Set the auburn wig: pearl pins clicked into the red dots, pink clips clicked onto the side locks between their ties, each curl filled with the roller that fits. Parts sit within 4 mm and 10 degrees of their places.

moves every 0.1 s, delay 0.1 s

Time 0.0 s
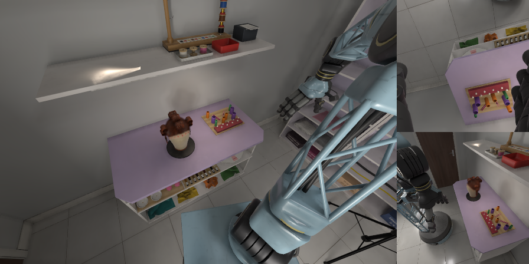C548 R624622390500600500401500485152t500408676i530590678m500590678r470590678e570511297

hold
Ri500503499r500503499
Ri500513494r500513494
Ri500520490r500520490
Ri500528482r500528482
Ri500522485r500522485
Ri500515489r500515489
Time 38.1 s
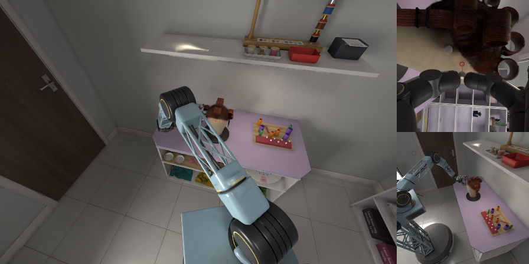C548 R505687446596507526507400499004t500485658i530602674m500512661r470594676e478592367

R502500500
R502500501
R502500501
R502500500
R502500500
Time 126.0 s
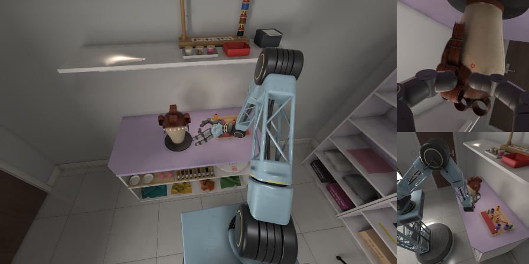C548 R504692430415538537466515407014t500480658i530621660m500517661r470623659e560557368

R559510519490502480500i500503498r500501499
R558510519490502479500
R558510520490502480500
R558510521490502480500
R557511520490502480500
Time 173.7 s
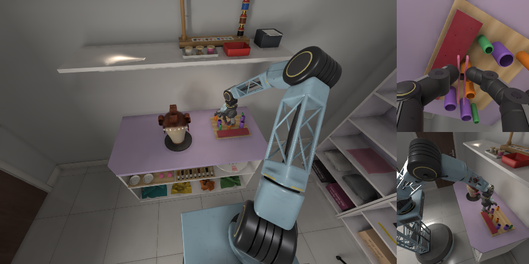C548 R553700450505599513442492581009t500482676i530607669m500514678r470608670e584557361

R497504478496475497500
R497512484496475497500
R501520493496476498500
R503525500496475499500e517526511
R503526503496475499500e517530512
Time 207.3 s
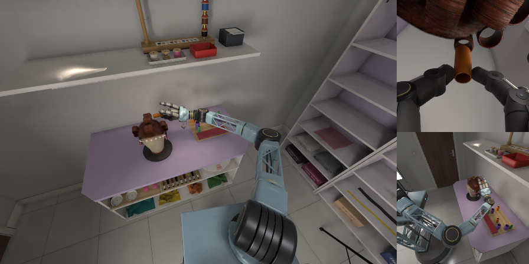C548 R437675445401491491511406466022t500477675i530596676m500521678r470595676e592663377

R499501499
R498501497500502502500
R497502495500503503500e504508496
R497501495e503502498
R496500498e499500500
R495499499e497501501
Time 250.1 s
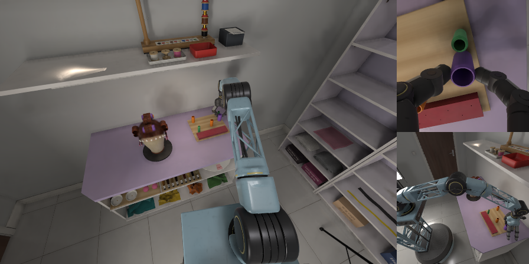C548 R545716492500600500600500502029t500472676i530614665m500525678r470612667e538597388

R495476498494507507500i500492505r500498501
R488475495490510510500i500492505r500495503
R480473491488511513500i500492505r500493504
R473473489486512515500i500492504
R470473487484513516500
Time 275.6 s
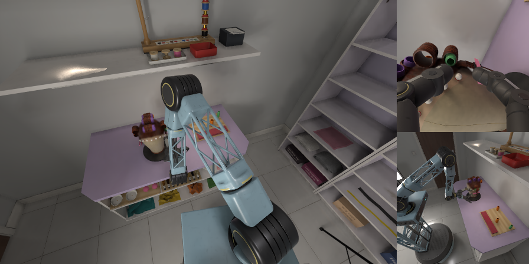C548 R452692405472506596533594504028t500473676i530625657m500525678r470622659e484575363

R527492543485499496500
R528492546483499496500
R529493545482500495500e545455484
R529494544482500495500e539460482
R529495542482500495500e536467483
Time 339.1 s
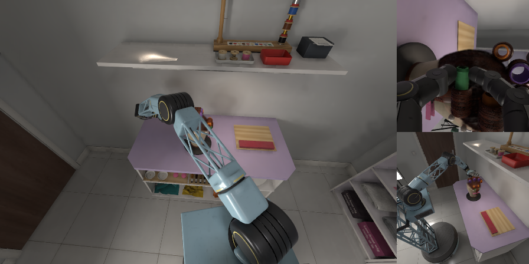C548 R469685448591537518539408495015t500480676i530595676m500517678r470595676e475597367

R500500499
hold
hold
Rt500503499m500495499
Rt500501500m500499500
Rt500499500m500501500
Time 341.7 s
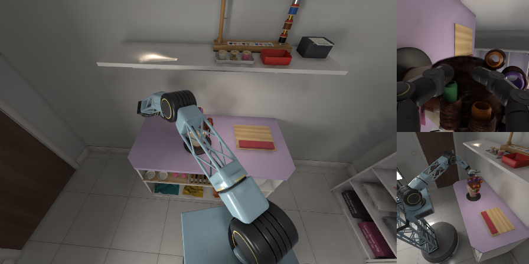C548 R473682451591537518539408495025t500475676i530625657m500523678r470624657e478596368

R500500494500500500500
R500500495
hold
R500500504
R501500513
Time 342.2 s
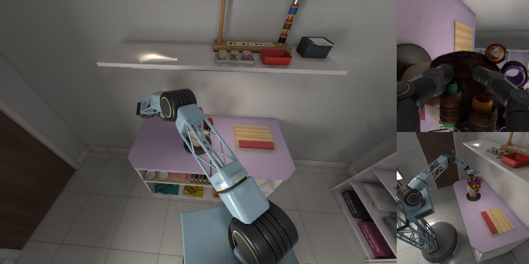C548 R472682449591537518539408495025t500475676i530625657m500523678r470625657e478593368

R503500519
R504500521
R503499518
hold
R501500502
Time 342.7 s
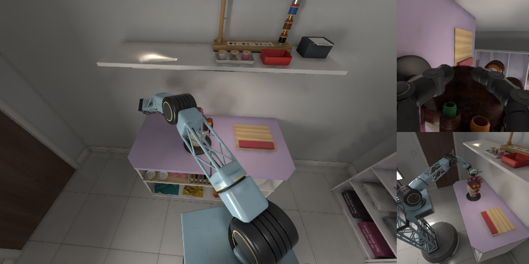C548 R474683458591537517539408495025t500475676i530625657m500523678r470625657e478601370

hold
hold
hold
R499492508t500499500m500501500
R496482515t500495500m500504500
R490470515t500492500m500508500
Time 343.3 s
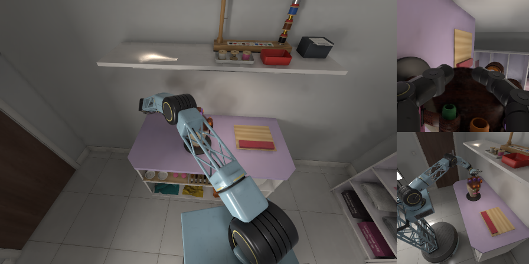C548 R473681460591537518539408495025t500475676i530625657m500523678r470625657e478602370

R484461511t500489500m500510500
R478459509t500488500m500512500
R474465509t500488500m500512500
R476483507t500488500m500512500
R480499505t500490500
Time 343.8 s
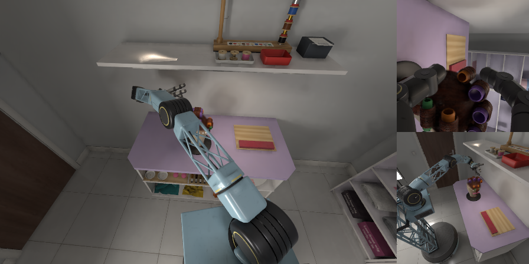C548 R464662467591538518539408495052t500462676i530625657m500537679r470625657e473607368

R486505503
hold
R499501500
Rm500501500
hold
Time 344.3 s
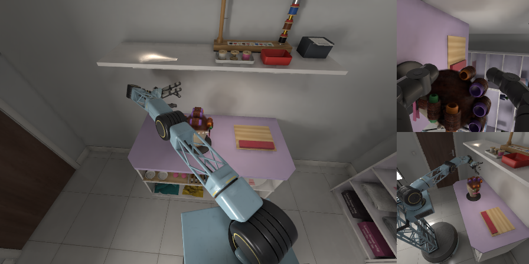C548 R458662468591537518539408495069t500452676i530625657m500545678r470625657e467622367

hold
hold
hold
hold
hold
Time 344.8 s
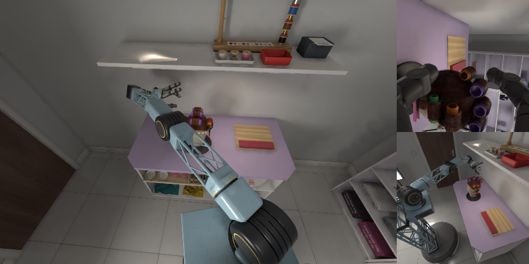C548 R458662468591537518539408495070t500452676i530625657m500545678r470625657e467622367

hold
hold
hold
hold
hold
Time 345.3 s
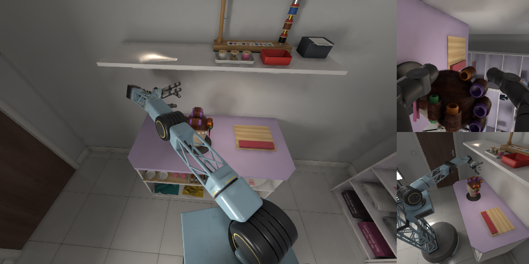C548 R458662468591537518539408495070t500452676i530625657m500545678r470625657e467622367

done
